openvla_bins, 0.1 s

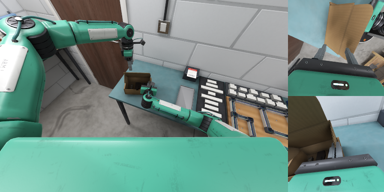R 44 -103 755, 11 -65 75, 99 15 -2, 3. L -91 -212 672, 3 65 76, 1 76 -65, 65. Base. Head 0 56. Camera 671, 0 -56 -83

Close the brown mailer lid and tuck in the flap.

128 128 128 128 128 128 11 141 129 128 127 128 130 150 128 128 128 128 128
